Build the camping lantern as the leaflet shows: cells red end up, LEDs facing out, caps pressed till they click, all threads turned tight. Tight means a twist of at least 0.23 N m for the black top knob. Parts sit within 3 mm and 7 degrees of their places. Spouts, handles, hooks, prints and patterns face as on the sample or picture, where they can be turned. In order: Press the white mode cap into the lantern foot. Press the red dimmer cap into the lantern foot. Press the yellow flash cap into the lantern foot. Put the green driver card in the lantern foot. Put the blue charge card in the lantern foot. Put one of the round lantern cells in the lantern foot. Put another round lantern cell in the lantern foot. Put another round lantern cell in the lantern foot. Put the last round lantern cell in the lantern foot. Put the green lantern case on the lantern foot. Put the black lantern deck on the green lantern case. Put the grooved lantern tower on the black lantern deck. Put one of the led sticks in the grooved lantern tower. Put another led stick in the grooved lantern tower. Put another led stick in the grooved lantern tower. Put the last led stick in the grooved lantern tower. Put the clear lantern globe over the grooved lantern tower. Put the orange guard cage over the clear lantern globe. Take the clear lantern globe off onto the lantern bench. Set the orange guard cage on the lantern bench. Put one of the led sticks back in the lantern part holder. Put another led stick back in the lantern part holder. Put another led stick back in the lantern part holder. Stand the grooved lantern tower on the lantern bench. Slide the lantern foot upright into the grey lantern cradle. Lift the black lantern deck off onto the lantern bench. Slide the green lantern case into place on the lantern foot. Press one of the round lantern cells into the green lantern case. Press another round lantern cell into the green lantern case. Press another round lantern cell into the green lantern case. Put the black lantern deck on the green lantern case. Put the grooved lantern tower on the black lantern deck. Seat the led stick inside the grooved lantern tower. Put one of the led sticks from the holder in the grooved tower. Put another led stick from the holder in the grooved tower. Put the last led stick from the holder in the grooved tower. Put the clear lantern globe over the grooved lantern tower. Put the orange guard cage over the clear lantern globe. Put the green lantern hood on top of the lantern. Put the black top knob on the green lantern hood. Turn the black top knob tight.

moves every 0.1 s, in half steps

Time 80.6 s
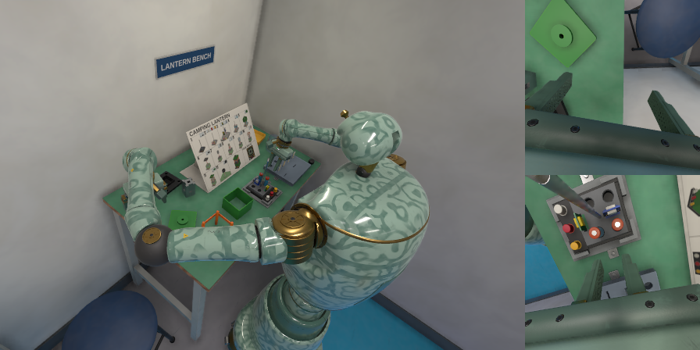C542 R552706491487598488426498567028e632654494 L437697399499600501424500435110e467643332

R541496611526528474500
R542498613524528472500
R542500613524528470500
R543502611523526468500
R540506601520526471500
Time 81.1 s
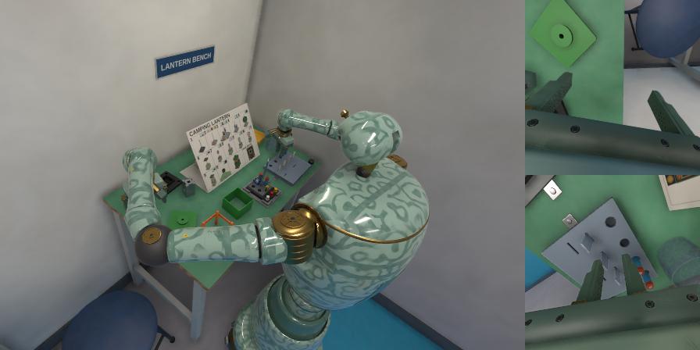C542 R564706521514599510445500584028e626648495 L436697399499600501424500435110e467643332

R534508590516524473500
R526514563513516480500
R516520536508508489500
R506520515
R501514504502500498500
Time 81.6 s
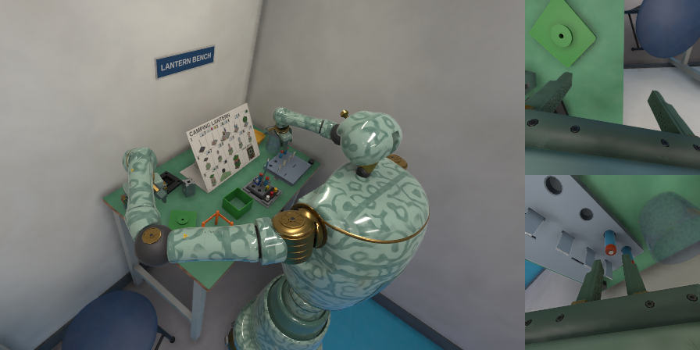C542 R571710536530594515457500590028e617648493 L436697399499600501424500435110e467643332

hold
R500502498
hold
hold
R500512500
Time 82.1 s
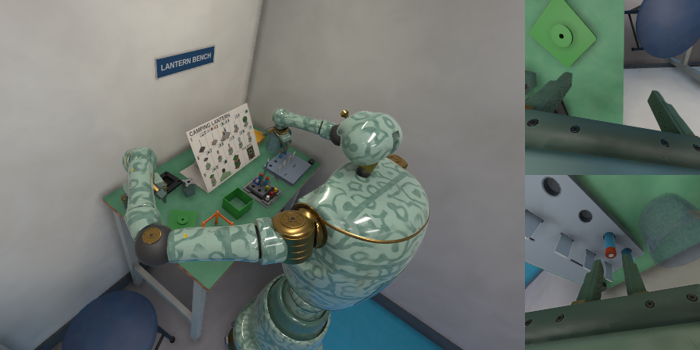C542 R570711536531594515457500590028e616649493 L437697399499600501424500435110e467643332

R500526498
R500530498500500502500
R500528498
R502516498
hold
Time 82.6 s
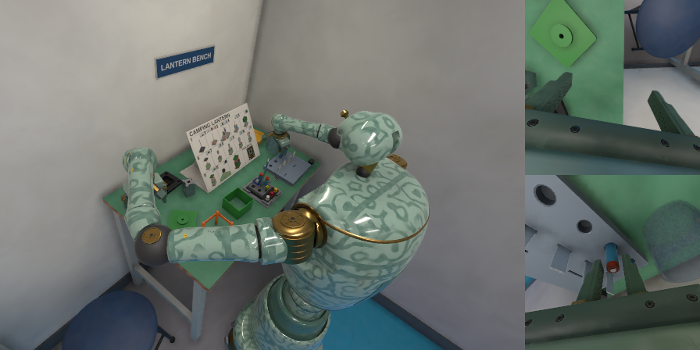C542 R570718535530594515457499590028e615652492 L436698399499600501424500435110e467643332

hold
R500500500500502500482
hold
R500498500
hold
R500498500500498500493
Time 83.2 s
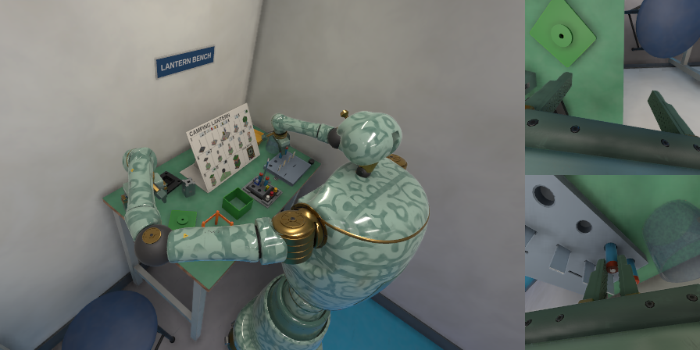C542 R570718535531594515457499590016e615652492 L436698399499600501424500435110e467643332

hold
hold
R500486500
R500470498
R497458492502504500500
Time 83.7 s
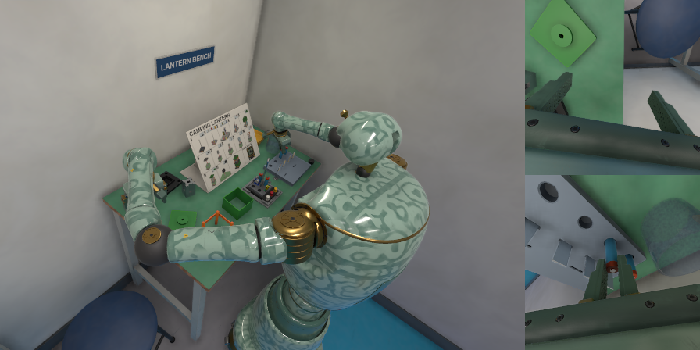C542 R570714535531594515457499590016e616651492 L436698399499600501424500435110e467643332

R489456483502508500500
R474460460500516500500
R455470434498524500500
R443478418498528500500
R438484412500530500500
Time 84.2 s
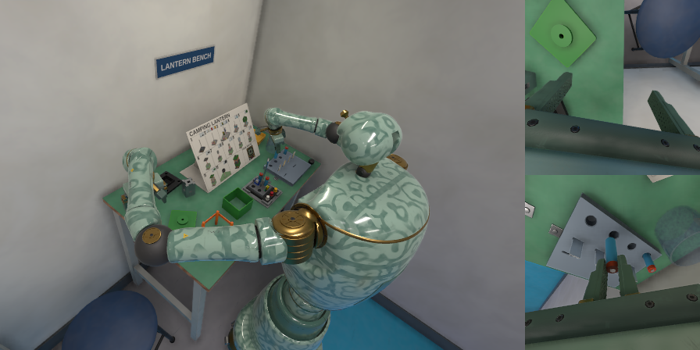C542 R559706520532594509475499597016e611646492 L436698399499600501424500435110e467643332

R434488413500532500500
R432494413498534500500
R428496414498534500500
R424498417500532500500
R423500419500532502500
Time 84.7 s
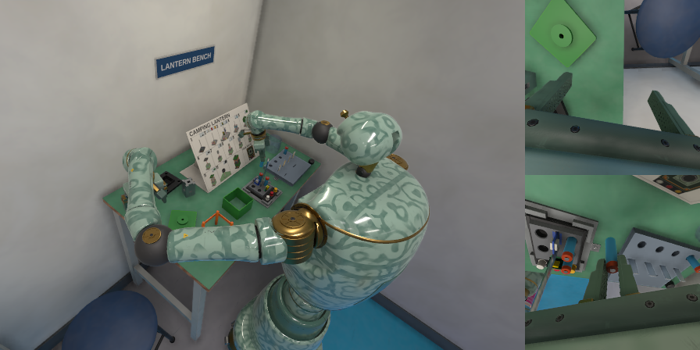C542 R539705497534594499506499600016e593643483 L436698399499600501424500435110e467643332

R425502421500532502500
R437504419500530502500
R457508420500528502500
R496510422500522500500
R529510429500514500500
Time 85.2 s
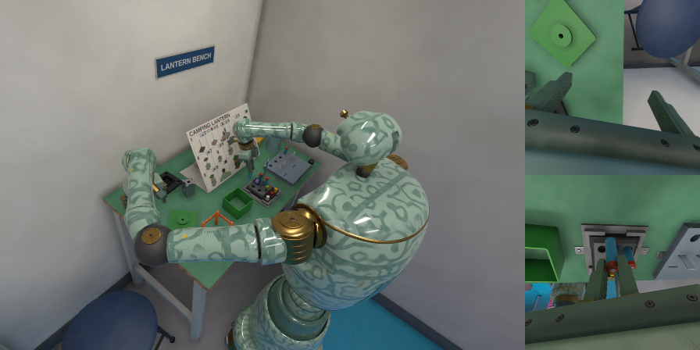C542 R528707476532594491531498595016e582644474 L436698399499600501424500435110e467643332

R539510449498508500500
R530514471
R516514487
R506510497
hold
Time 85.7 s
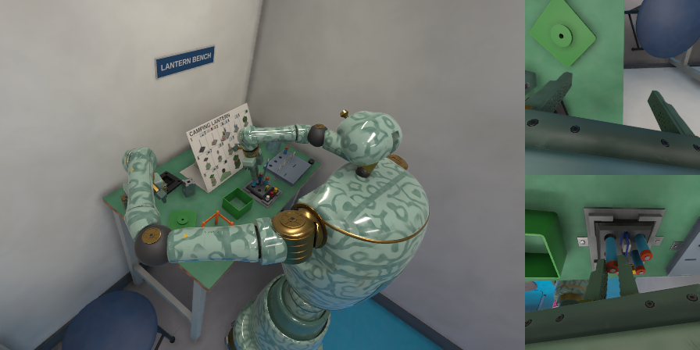C542 R533710470531594490533499594016e587645479 L436698399499600501424500435110e467643332

R502502500
hold
hold
R500504500500502500500
R500510500498502500500
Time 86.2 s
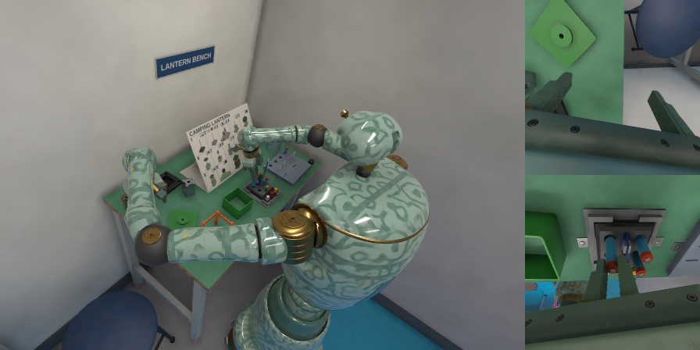C542 R533711470531594489534500594016e588646479 L436698399499600501424500435110e467643332

R500516500
R500520500
R500520500
R502524500
R502526500
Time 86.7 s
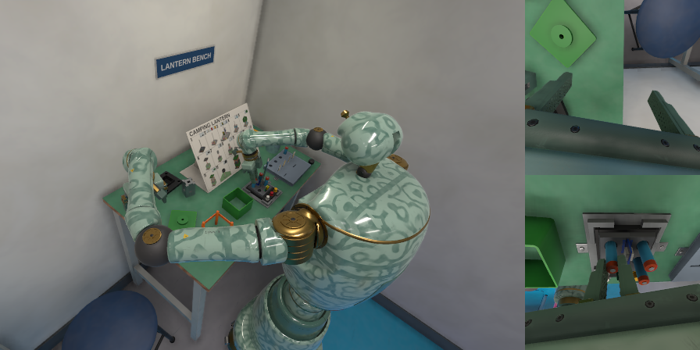C542 R533715470531594488534500594016e587649478 L437697398499600501424500435110e467643332

R500524500
hold
hold
hold
hold
R502514500
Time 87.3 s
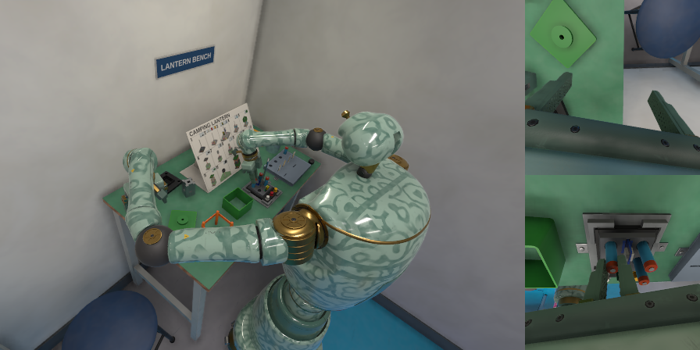C542 R533715470532594488534500594016e586649477 L437697398499600501424500435110e467643332

R502504500500500502510
R502502500500500502508
hold
hold
hold
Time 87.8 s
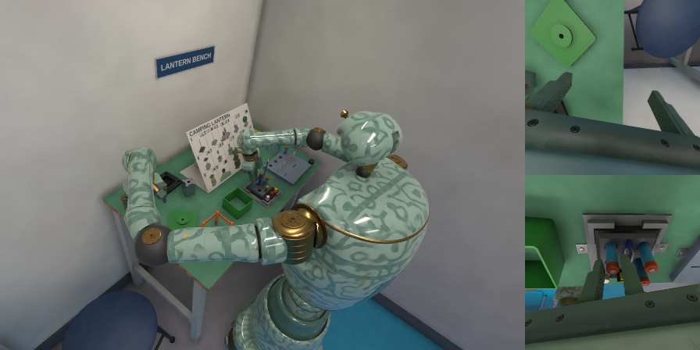C542 R533716470531594489534500594024e587649478 L436697399499600501424500435110e467643332

hold
hold
hold
R500486500
R500474502
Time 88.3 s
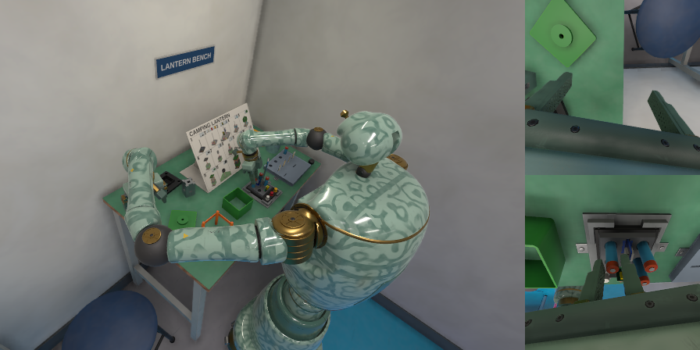C542 R533715470531594489534500594024e587648478 L436697399499600501424500435110e467643332

R499466504
R498466510500502502504
R493474531503508508500
R494484554506516511500
R512488575509526517500
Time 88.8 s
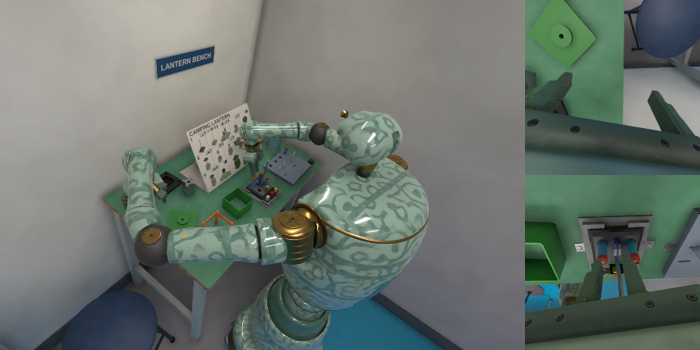C542 R532707477525596489540500592028e590644481 L436698399499600501424500435110e467643332

R533492586512534522500
R552494587514536526500
R558496584516536526500
R560496586518536524500
R560498586519536521500
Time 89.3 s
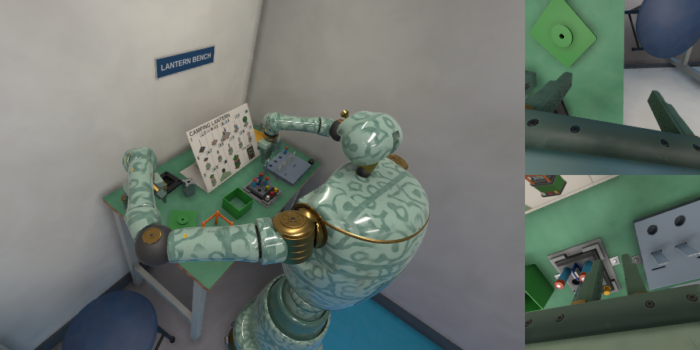C542 R545706501501600499567500574028e616643494 L437697399499600501424500435110e467643332

R562500588521538519500
R562500588523538517500
R560498590525536516500
R559500592525536516500
R561502592526536512500
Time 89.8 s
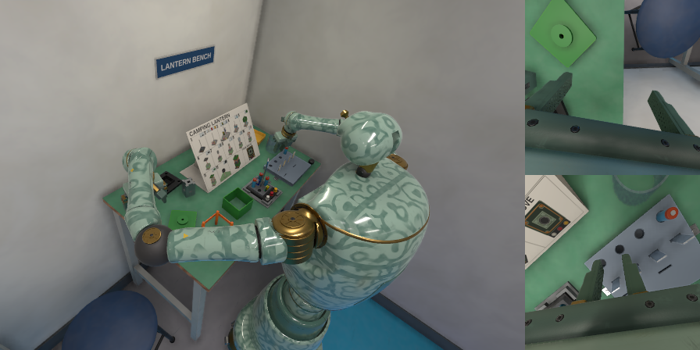C542 R562706526488597523589500546028e639644496 L436697399499600501424500435110e467643332

R560504590526536510500
R555504583526534510500
R547508570523528507500
R532512548515518504500
R516518526508510501500
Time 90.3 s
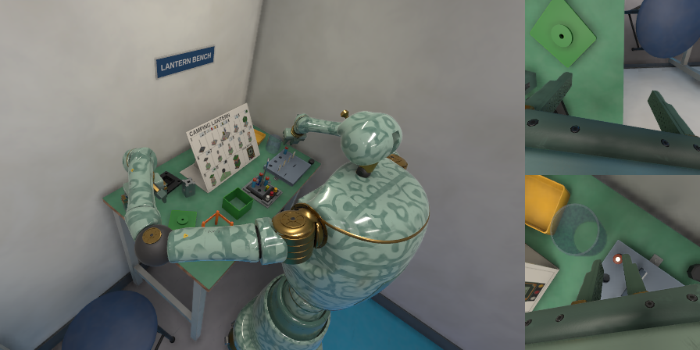C542 R575707545491589544598500521028e647645495 L437697399499600501424500435110e467643332

R508516511
R502512502502502500500
hold
hold
R500500498
hold
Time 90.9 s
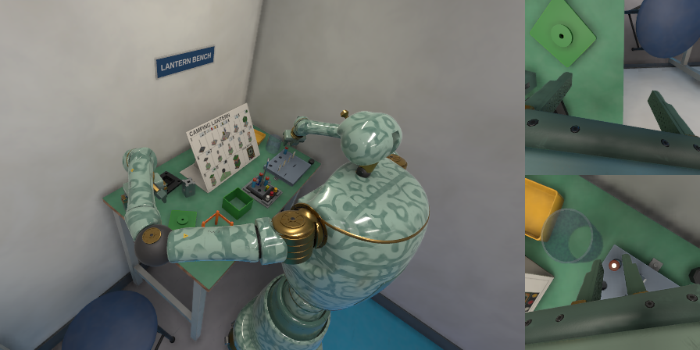C542 R577711547492588547598499518028e647647495 L436697399499600501424500435110e467643332

hold
hold
R500512498
R500526498500500502500
R502530500
R502528498
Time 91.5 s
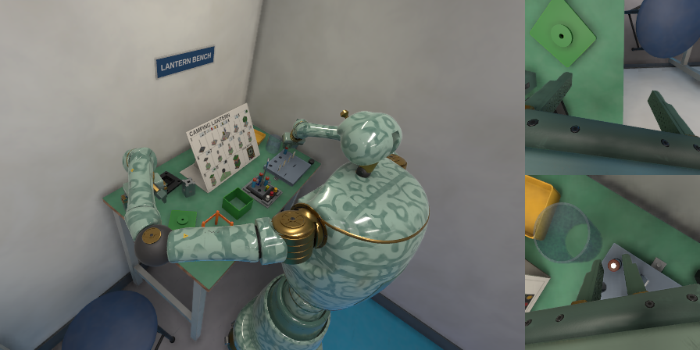C542 R577715547491588547598500518028e647649495 L436698399499600501424500435110e467643332

R500516498500498500500
hold
R502500500
R502500500500500500482
hold
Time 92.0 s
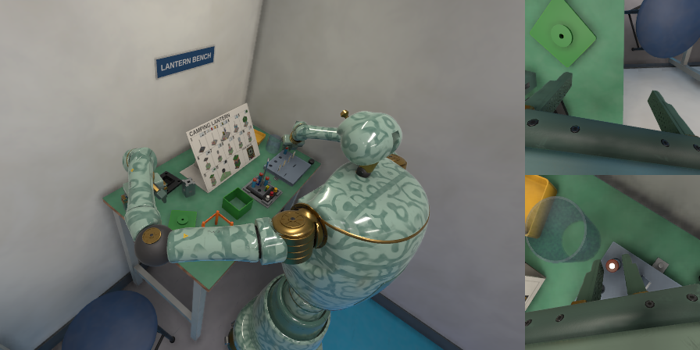C542 R577718547491588547598500519026e646650494 L436697399499600501424500435110e467643332

hold
hold
hold
R500498498500500502493
hold
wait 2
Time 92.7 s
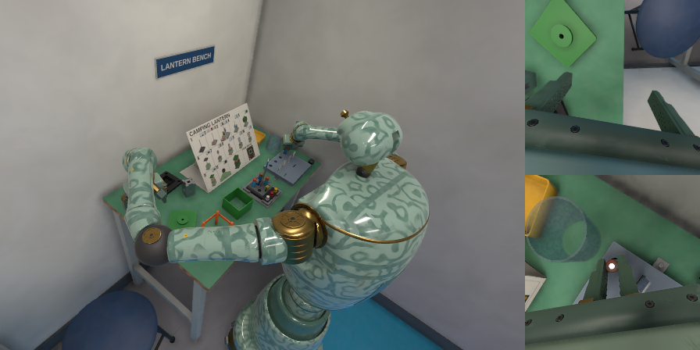C542 R577718547490588547598501519016e647650494 L436697399499600501424500435110e467643332

R502486500
R502468498e507482503
R498444490e509472505
R492428477500498498500e509468505
R484430450500496498500e509470505
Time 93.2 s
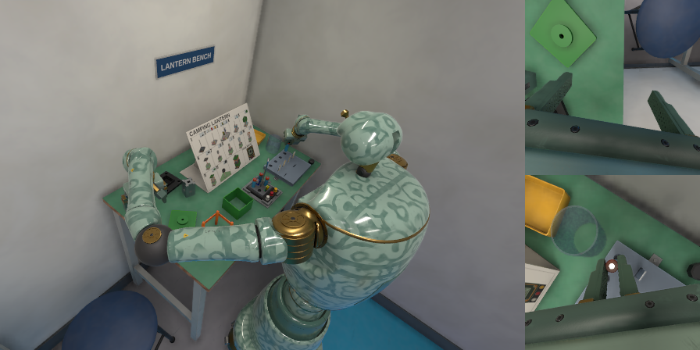C542 R575705543490588547598501520016e649645495 L437697399499600501424500435110e467643332

R476440423500494500500
R472456407500492500500
R470468399500490498500
R470478395500490498500
R472484395498492500500
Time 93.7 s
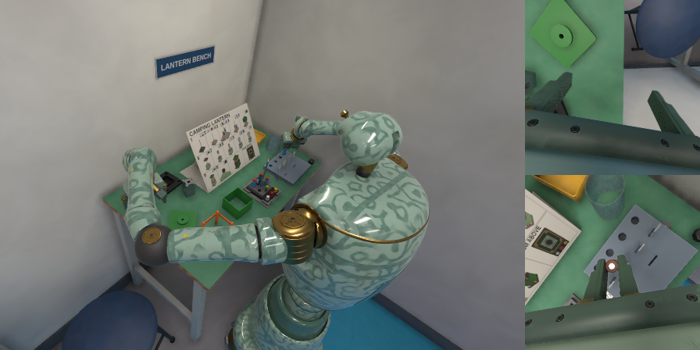C542 R568696520487587547596500527016e647641496 L436697399499600501424500435110e467643332

R473488393498492500500
R475494393500490500500
R475498393500490500500
R477502392498492500500
R479506392498492500500
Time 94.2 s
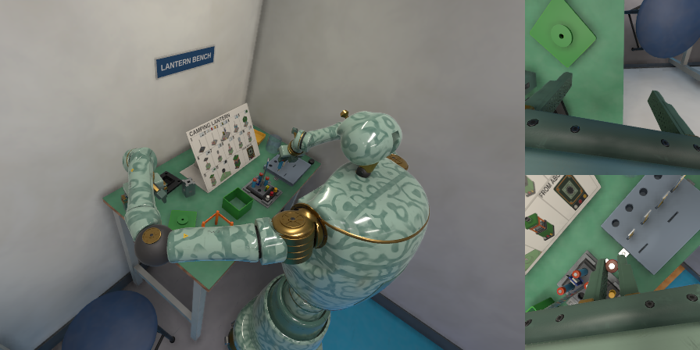C542 R560694488482588545594501535016e635641497 L436698399499600501424500435110e467643332

R480508394500490500500
R471514401500490500500
R458518411498492498500
R438522441498494500500
R424524469500496500500
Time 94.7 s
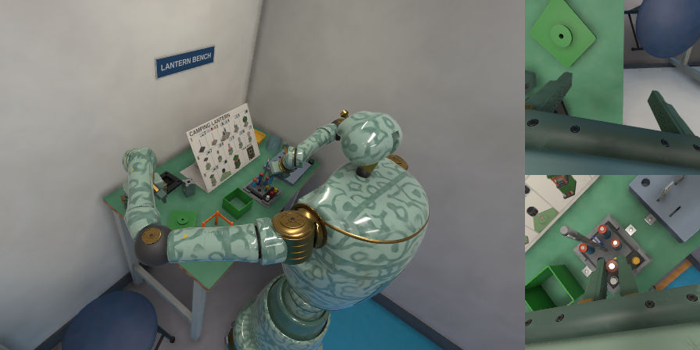C542 R547699466479588543591501542016e613642493 L436698399499600501424500435110e467643332

R438526489
R460528500498498502500
R482534503
R496540503
R500532502
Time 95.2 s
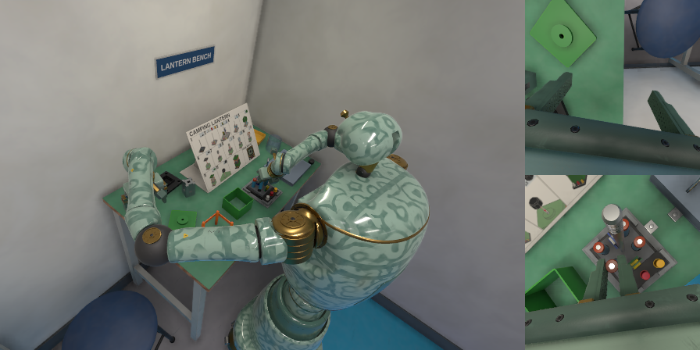C542 R540709466479588542590502543016e606650489 L437697399499600501424500435110e467643332

R500516500
R502506500
hold
hold
hold
R500504500
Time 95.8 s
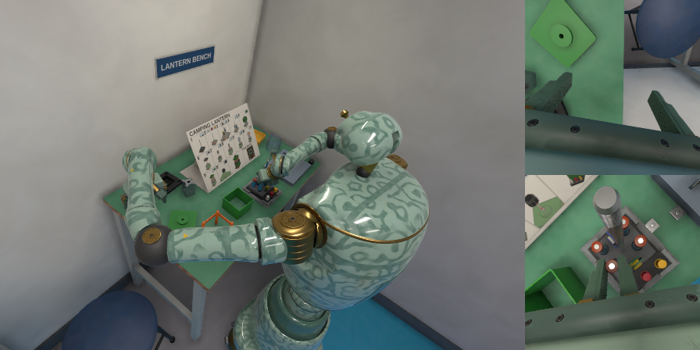C542 R539710466478588542590502543016e606651489 L436698399499600501424500435110e467643332

R500512500502498498500
R502516500
R502518500500500500500
R502522500
R502526500
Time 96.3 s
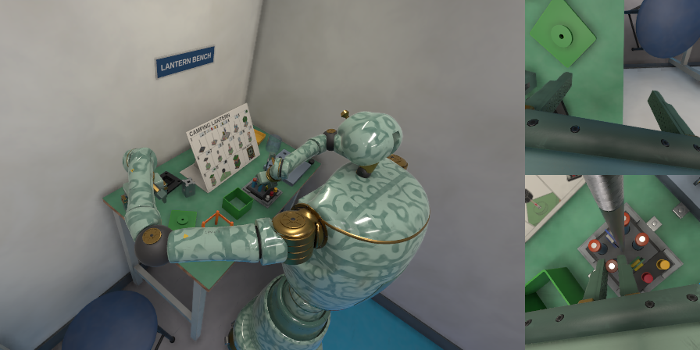C542 R540714466478588543590501543016e606654488 L437697398499600501424500435110e467643332

R500526500
R500524502
R502524500
hold
hold
hold
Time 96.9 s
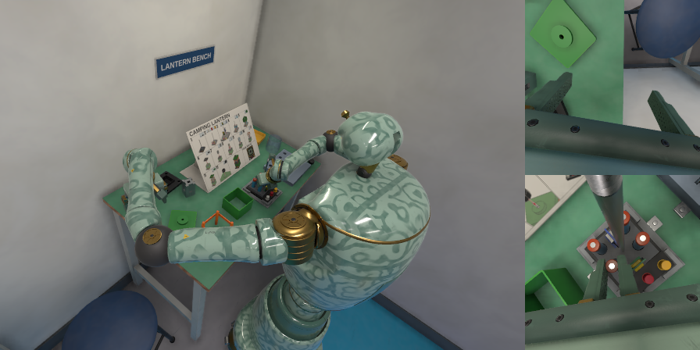C542 R540715466478587544590501543016e606655488 L437697398499600501424500435110e467643332

R502514500
R502504500498500498510
R502502500498500498508
hold
hold
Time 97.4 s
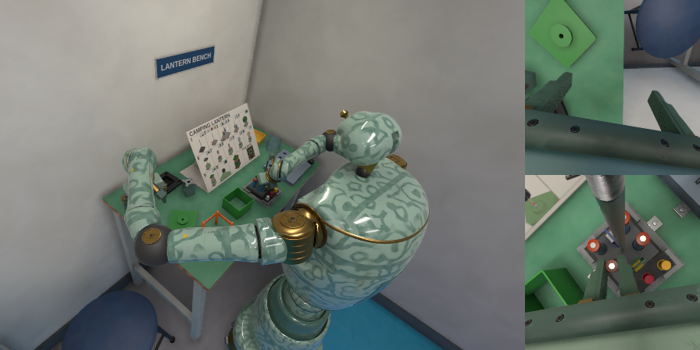C542 R539715466479588543590501543019e606655488 L436697399499600501424500435110e467643332

hold
R500500500
hold
hold
R500486500
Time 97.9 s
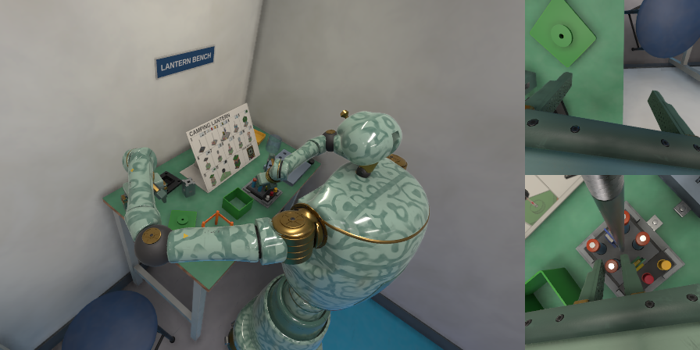C542 R540715466479588543590501543024e607655488 L436697399499600501424500435110e467643332

R500474500
R497462496500498500500
R492458487500494500540
R476466465498484498540
R459478444498474498540
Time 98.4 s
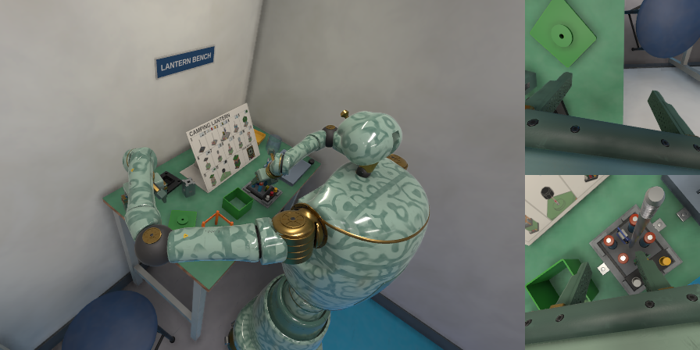C542 R537706463476588541587501549064e603650488 L437697399499600501424500435110e467643332

R444490426497468496540
R439498416497464496527
R441504418498464498500
R448512427496466499500
R463522447498476498500
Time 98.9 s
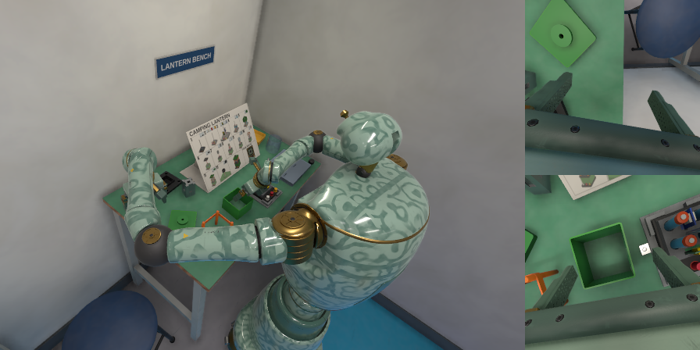C542 R520707441468590529566500575110e589652478 L436697399499600501424500435110e467643332

R479526471498486500500
R494522487
R500514498
hold
hold
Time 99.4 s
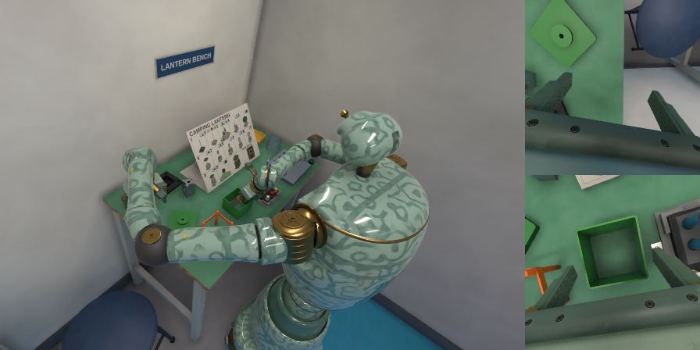C542 R518711438467590527563500578110e587656475 L436697399499600501424500435110e467643332

hold
R502510500
R502522500
R500532500
R500536498
